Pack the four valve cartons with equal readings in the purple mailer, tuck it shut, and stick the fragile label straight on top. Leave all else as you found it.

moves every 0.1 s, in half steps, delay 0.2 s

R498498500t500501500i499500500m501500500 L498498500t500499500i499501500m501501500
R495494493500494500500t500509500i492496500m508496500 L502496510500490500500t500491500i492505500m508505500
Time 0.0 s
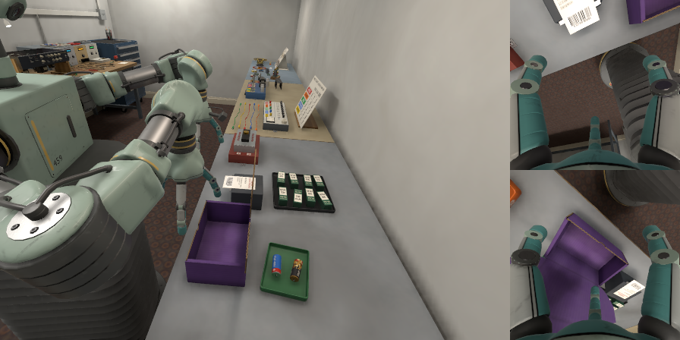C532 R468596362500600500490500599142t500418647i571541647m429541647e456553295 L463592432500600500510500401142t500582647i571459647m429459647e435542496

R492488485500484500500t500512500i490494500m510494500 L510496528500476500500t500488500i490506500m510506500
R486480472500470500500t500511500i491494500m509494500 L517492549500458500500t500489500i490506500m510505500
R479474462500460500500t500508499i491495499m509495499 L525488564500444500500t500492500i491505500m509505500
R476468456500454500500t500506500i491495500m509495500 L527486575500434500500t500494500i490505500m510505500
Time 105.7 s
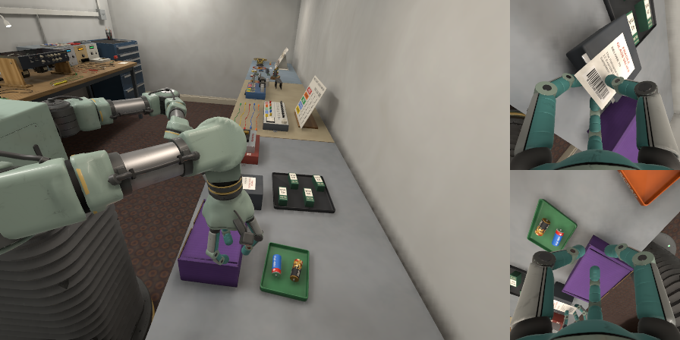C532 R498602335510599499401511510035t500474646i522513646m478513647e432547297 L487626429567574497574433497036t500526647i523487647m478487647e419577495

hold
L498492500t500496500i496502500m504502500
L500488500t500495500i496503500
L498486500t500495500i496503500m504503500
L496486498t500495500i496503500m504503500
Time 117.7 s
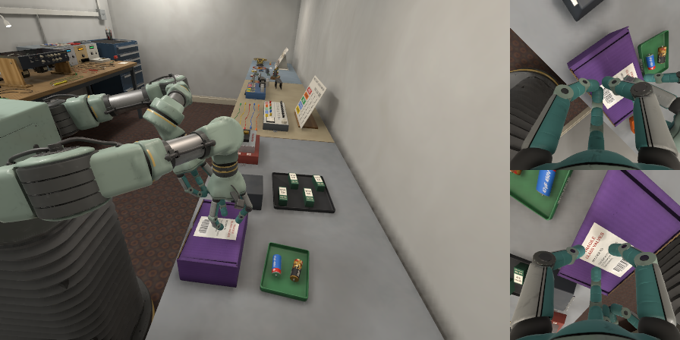C532 R489614371505600499401505510039t500474646i525515647m477515647e437553320 L475609396535594496593465491006t500521647i506502644m495502644e436556466

R448504502i499499500 L538486616502500518500
R474502500500500504500 L536488610504500518500
L522490574
hold
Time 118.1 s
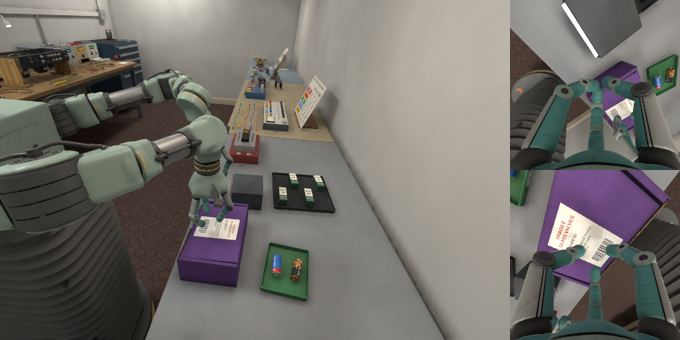C532 R479615372500600500401500510036t500474647i523513647m478513646e437552315 L482607420522598497597478490006t500521647i506502644m495502644e429556478

L500496504
hold
L498498496500500500500
R496500498
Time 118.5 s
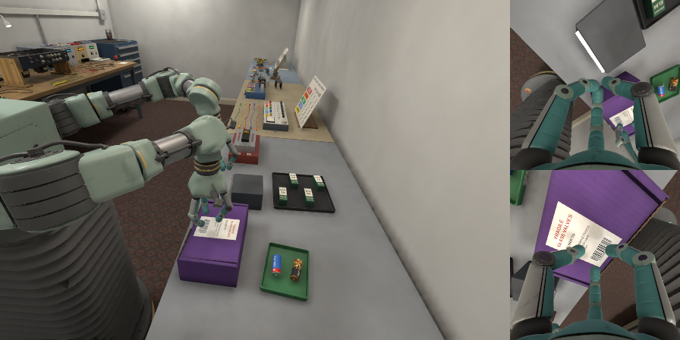C532 R479615372500600500401500510036t500474647i523513647m478513646e437553315 L483606422521598498597479490006t500521647i506502644m495502644e428555479

R496512498
R496526496
R498530494
R498526494500502502500
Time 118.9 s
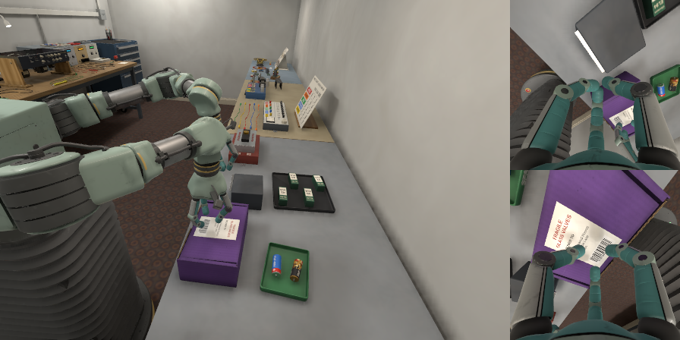C532 R479617372500600500401500510036t500474647i523513647m478513646e437554315 L483606422521598498597479490006t500521647i506502644m495502644e428555479

R496520496
R496514498500500500500
hold
R496512498t500499501
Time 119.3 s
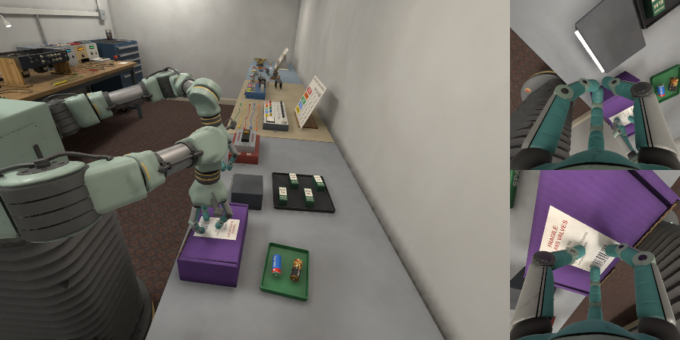C532 R479621371500600500401500511036t500475646i523513647m478513646e438556314 L483606422521598498597479490006t500521647i506502644m495502644e428555479

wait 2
Rt500498501
R494512500500500502500t500498502
R494512500500500492500
R492512500498500484500t500497502
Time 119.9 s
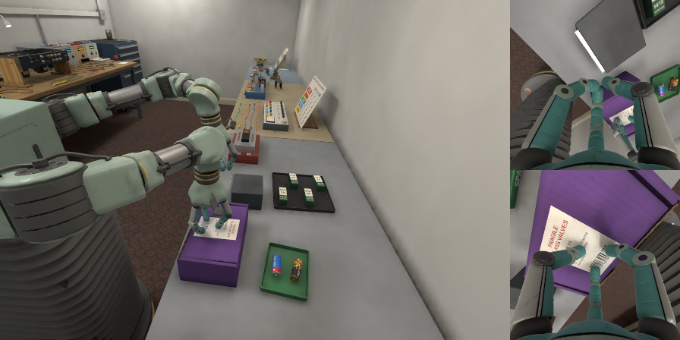C532 R480621371501600499401501511036t500475646i523513647m478513646e438556314 L483606422521598498597479490006t500521647i506502644m495502644e428555479

R492512500498500486500i499499500
R496512498
Rt500501499
Ri499501501m500502501
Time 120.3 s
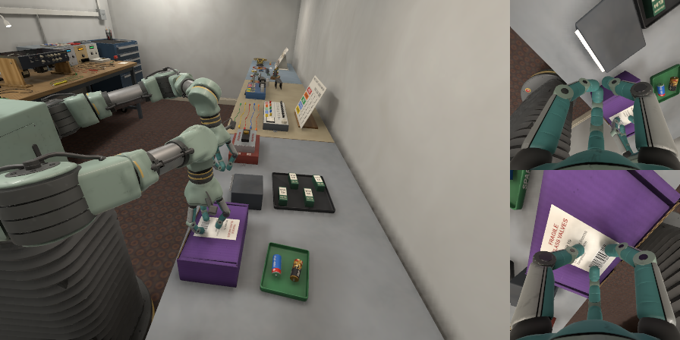C532 R479621371509600498401509511036t500473648i523512646m478512646e437555312 L483606422521598498597479490006t500521647i506502644m495502644e428555479

Rm500502502
Ri499502502
Rm499503502
Ri498502501
Ri498502501
hold
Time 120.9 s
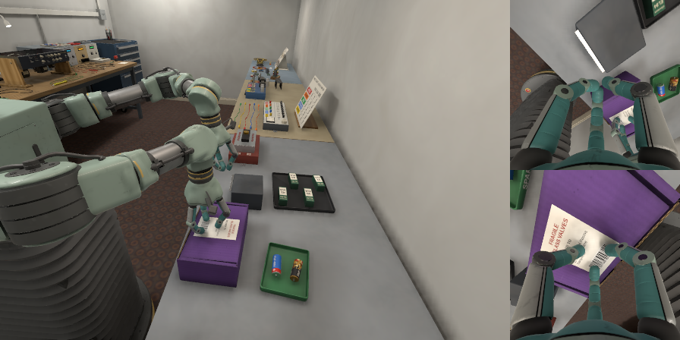C532 R479621371508600499401508511036t500474647i523512646m478512646e437555312 L483606422521598498597479490006t500521647i506502644m495502644e428555479

Ri498502501m499503502
R498512498 Lt500498500i505493501m496494501
R498500498i498503501m499504502 Lt500505500i518486502m482486502
R498486498
R498466498 Li514490502m486490502
R496448494i501500500 Li506495501
R492434474i501498499m500498499
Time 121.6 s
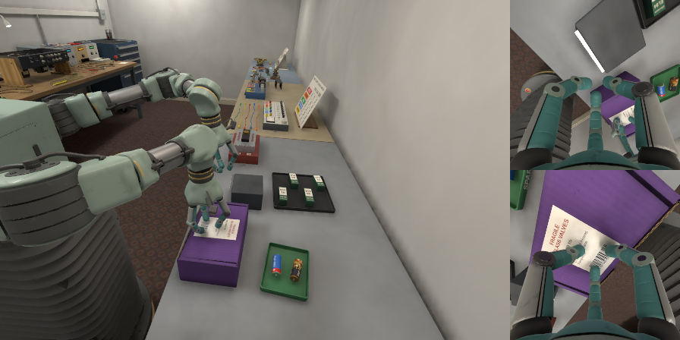C532 R479619371508600498401508511037t500474647i521515647m477515648e437554312 L484607422521598498597479490032t500525647i521489646m479489646e428555479

R488430450 Li500499500
R486436426
R486446414m500499499
R484454408
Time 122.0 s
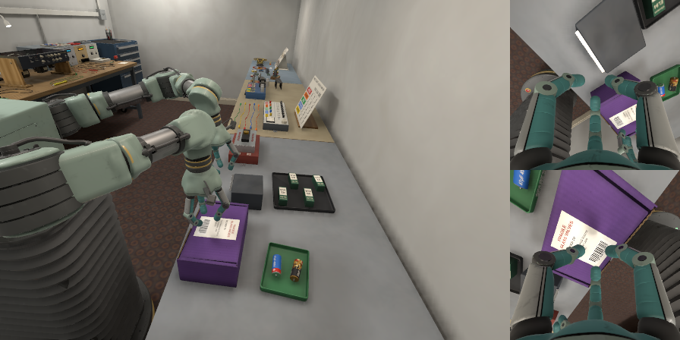C532 R478607364509600498401509511036t500474647i522513646m477514647e434546305 L483606422521598498597479490036t500526647i523487646m477487647e428555479

R484456410
R484462420
R488468436500498500500
R492478458
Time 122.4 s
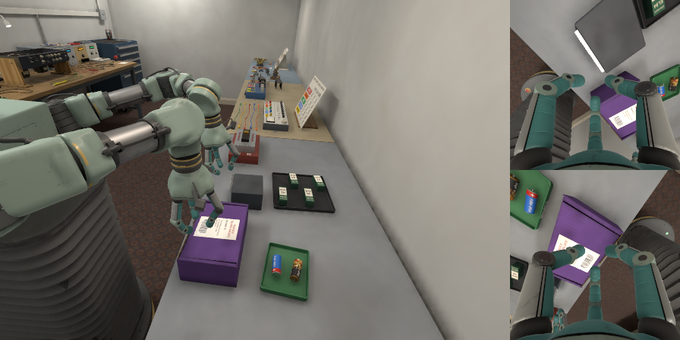C532 R476599348509600499401509511036t500474647i522513646m478513646e428541292 L483606422521598498597479490036t500526647i523487646m477487647e428555479

R494486474500500500500
hold
hold
hold
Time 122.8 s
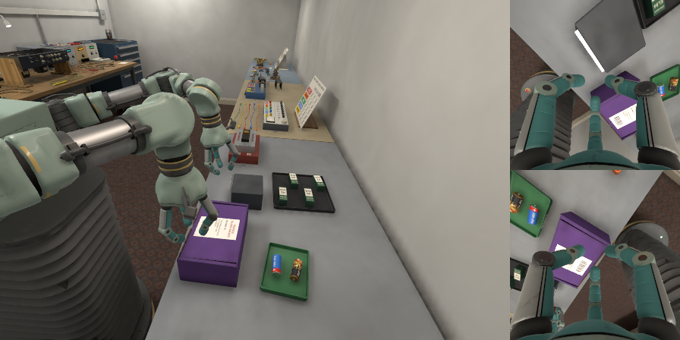C532 R475596342509600499401509510036t500474647i522513646m477513646e425540287 L483606422521598498597479490036t500526647i523487646m477487647e428555479

hold
hold
hold
hold
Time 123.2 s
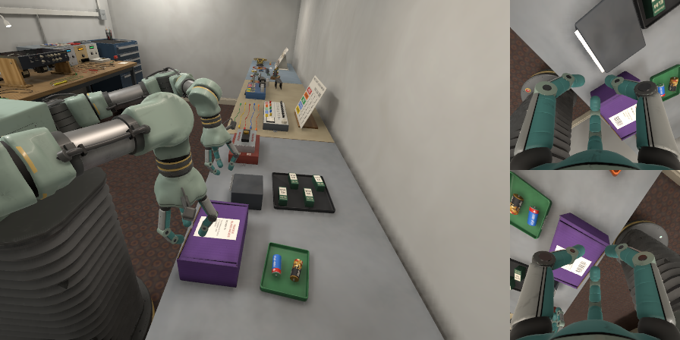C532 R475596342509600499401509511036t500474647i522513646m477513646e425540287 L483606422521598498597479490036t500526647i523487646m477487647e428555479

hold
hold
hold
hold
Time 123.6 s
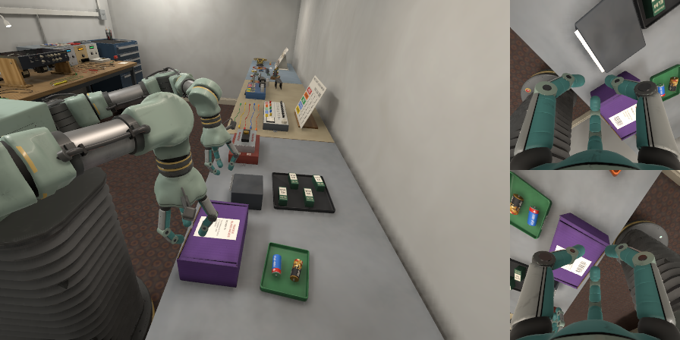C532 R475596342509600499401509511036t500474647i522513646m477513646e425540287 L483606422521598498597479490036t500526647i523487646m477487647e428555479

done
